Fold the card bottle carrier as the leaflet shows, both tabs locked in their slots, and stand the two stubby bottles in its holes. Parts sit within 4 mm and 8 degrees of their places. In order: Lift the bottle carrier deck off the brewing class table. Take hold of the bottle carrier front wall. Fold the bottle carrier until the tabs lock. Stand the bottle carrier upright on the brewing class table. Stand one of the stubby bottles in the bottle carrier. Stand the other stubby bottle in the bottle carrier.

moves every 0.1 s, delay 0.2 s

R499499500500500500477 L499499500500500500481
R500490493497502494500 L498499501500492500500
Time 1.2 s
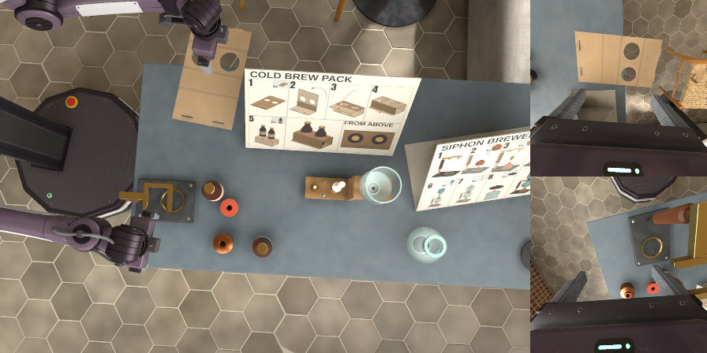C585 R426814238500600500519500598110e337762255 L464804357500600500519500598110e377755364

R501476482492504484460 L498499502500480500460
R503462483489505476460 L496498504500472500460
R507452494489504473460 L495497506500469499460
R511446508491501473460 L495497508500469499460
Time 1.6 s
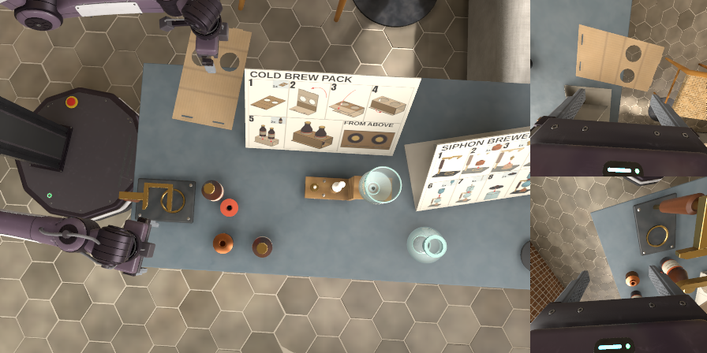C585 R428804233521597489524505597086e327763252 L464803358499600500493500600101e376756364

R516444519492498473469 L496498510500469500470
R518445528494497474500 L496499511500471500500
R518447532496495475500 L496499510500474500500
R517448535498493476500 L495499509500475500500
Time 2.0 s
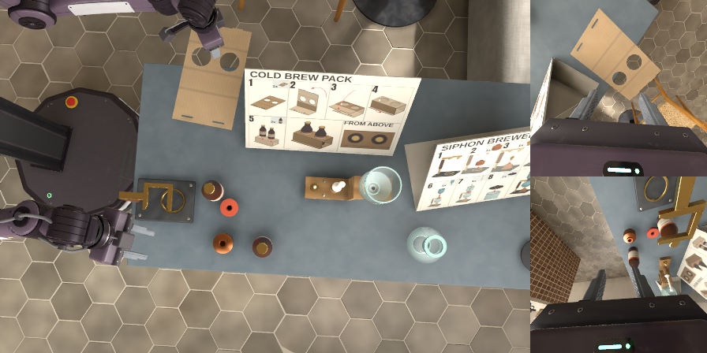C585 R434780240557579480526506596041e316760238 L462803362500600500448500586056e373757366

R516449537500491477500 L495498509500476500500
R516449539502489478500 L495499508500477500500
R516449541503488478500 L496499507500477500500
R515451541504487478500 L496500507500477500500
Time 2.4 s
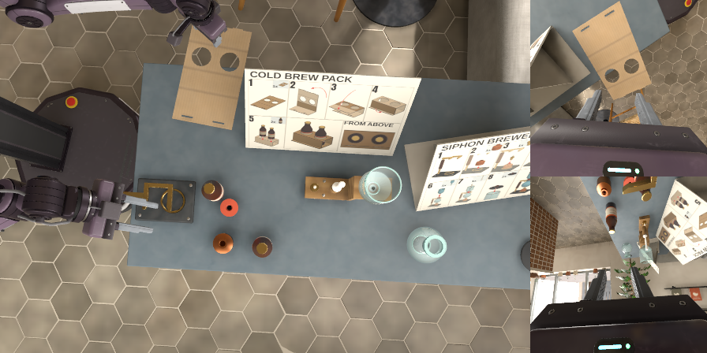C585 R442758256583554489514499599041e318757228 L461802366500600500420500561056e371758367

R514453538506485479500 L497501505500477500500
R512458533507484481500 L498501503500479500500
R510463528507485483500 L498501501501482500500
R506475519505489489500 L498501500501488500500
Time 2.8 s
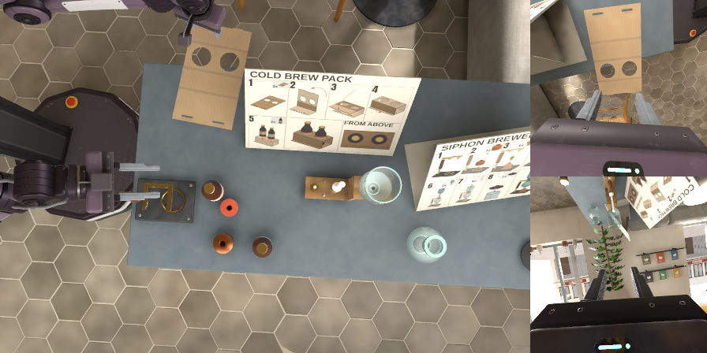C585 R448737273596526511491490599041e319758233 L460803368500600500405500530056e370759368

R501490508503495495500 L499500500500495499500
R499498501
L498499500500500500500
hold
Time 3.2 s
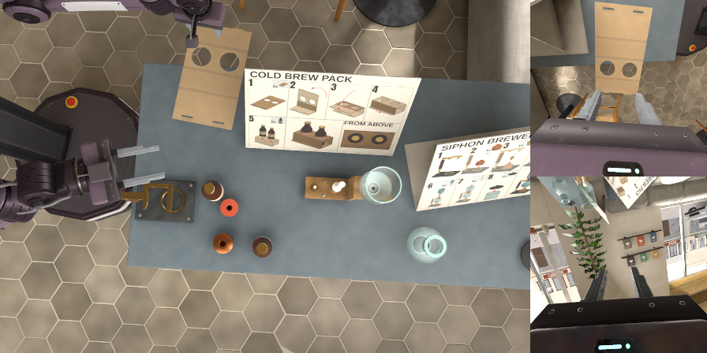C585 R450731278596515522480486597041e320759233 L460803368500600500402500519056e369759369

hold
hold
R498500500 L499498500
hold
L498499500
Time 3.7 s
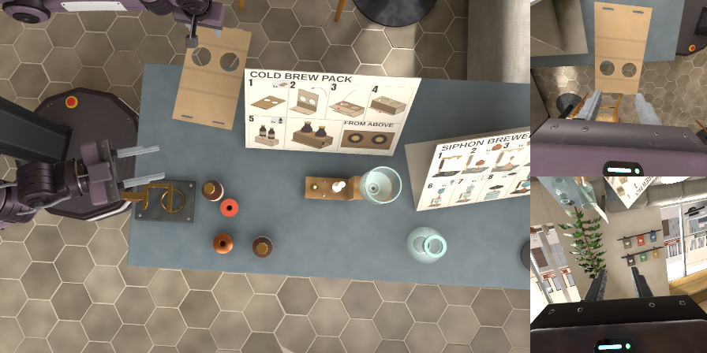C585 R450731278596515522480486597041e320758233 L460803368500600500402500519056e369759369

hold
hold
hold
R499503499e503503499 L499503500e502503499
R499508499e503509499 L499508500e502509499
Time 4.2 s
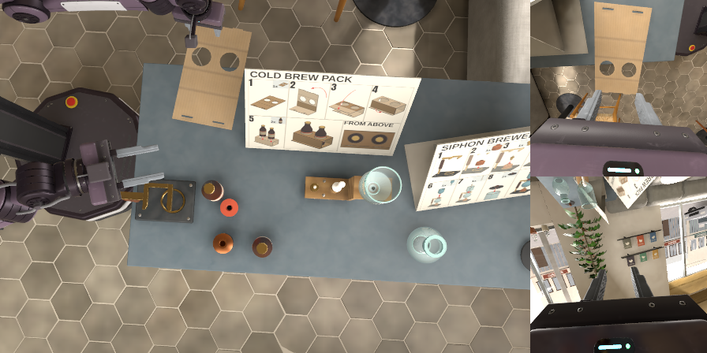C585 R450731278596515522480486597041e320758233 L459803368500600500402500519056e369759369

R499514500e503516500 L499514500e502515499
R499519500e502520500 L499519500e502519500
R498524500e500521500 L499524500e502520500
R498525500e499521501 L499525500e501520500
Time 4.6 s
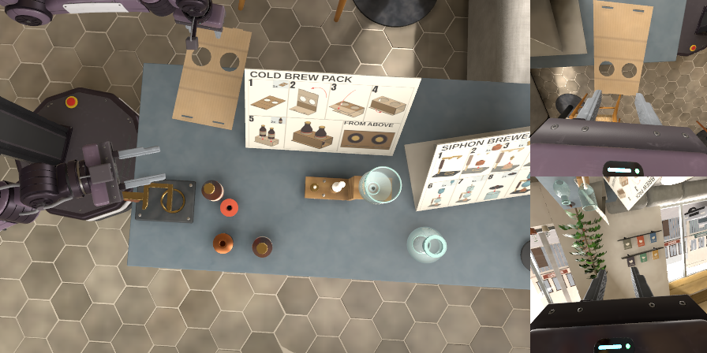C585 R450736277596515522480486597041e320765232 L459808368500600500402500519056e369765369

R498523501e500521501 L499523500e502520500
R499521500e502521500 L499521500e502520500
R499520500e502521500 L499519500e502520500
R499520500e502521500 L499519500e502520500
